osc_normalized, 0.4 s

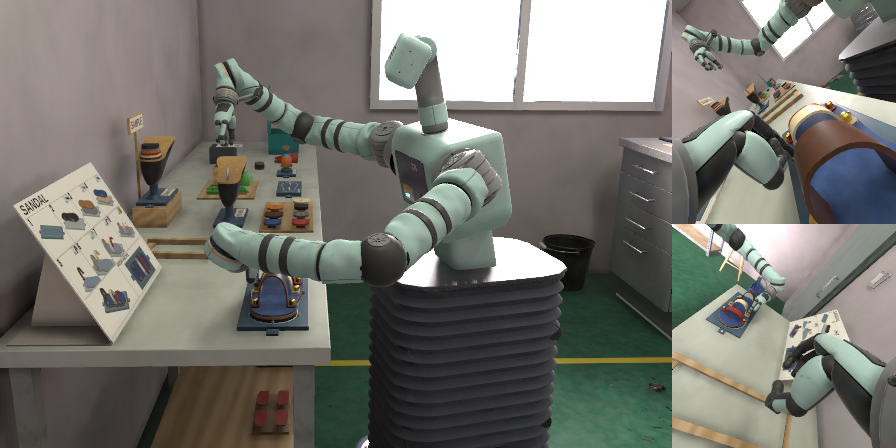R 522 -275 278, -9 4 -100, 46 89 0, 12, tips 15 22 90, 15 57 92, 5 37 62. L 512 107 48, -21 -30 -93, 17 92 -34, 0, tips 17 -37 67, 14 -40 105, 5 -37 63. Base. Camera 685 1435 548, -24 -93 -27, -97 25 1

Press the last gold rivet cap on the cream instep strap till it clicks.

[0.012, 0.001, -0.008, 0.000, 0.000, 0.000, 0.70, 0.000, 0.000, 0.000, 0.000, 0.000, 0.000, 0.000, 0.000, 0.000, 0.023, 0.002, 0.109, -0.028, -0.004, 0.004, 1.00, 0.000, 0.000, 0.000, -0.002, -0.010, 0.002, 0.000, 0.000, 0.000, 0.000, 0.000, 0.000]
